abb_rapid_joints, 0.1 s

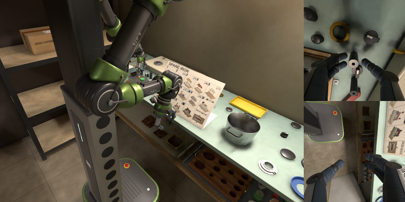R joints -3 -48 130 0 -104 1, 162 -216 164, 31 1 -95, 95 4 31, 49, tips 0 -34 146, 12 32 147, -12 32 147. L joints 29 27 39 26 -31 142, 588 472 46, -2 -2 -100, 99 16 -2, 34, tips 0 26 146, 12 -25 147, -12 -25 146. Torso joints 839. Base. Camera -364 -641 775, 57 58 -59, 73 -68 4
T_ROB_R: MoveAbsJ [-3.0,-48.2,130.3,0.2,-104.2,0.8], vmax, fine, tool0;
T_ROB_R: g_MoveTo 49.3;
T_ROB_R: Set_thumb [0.0,-33.9,145.8];
T_ROB_R: Set_index [11.5,32.4,146.7];
T_ROB_R: Set_middle [-11.5,32.4,146.7];
T_ROB_L: MoveAbsJ [29.0,27.4,38.5,25.8,-31.5,142.4], vmax, fine, tool0;
T_ROB_L: g_MoveTo 34.0;
T_ROB_L: Set_thumb [0.0,26.1,145.7];
T_ROB_L: Set_index [11.5,-25.0,146.7];
T_ROB_L: Set_middle [-11.5,-24.9,146.4];
Set_torso [838.6];
Set_base [0.0,0.0,0.0];

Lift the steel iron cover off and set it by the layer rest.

T_ROB_R: MoveAbsJ [-2.9,-48.2,130.3,0.2,-104.1,0.7], vmax, fine, tool0;
T_ROB_R: g_MoveTo 49.5;
T_ROB_R: Set_thumb [0.0,-34.2,145.9];
T_ROB_R: Set_index [11.5,32.8,146.7];
T_ROB_R: Set_middle [-11.5,32.8,146.7];
T_ROB_L: MoveAbsJ [29.0,23.6,49.7,21.6,-38.2,147.5], vmax, fine, tool0;
T_ROB_L: g_MoveTo 34.1;
T_ROB_L: Set_thumb [0.0,26.0,145.8];
T_ROB_L: Set_index [11.5,-25.6,146.7];
T_ROB_L: Set_middle [-11.5,-25.1,146.3];
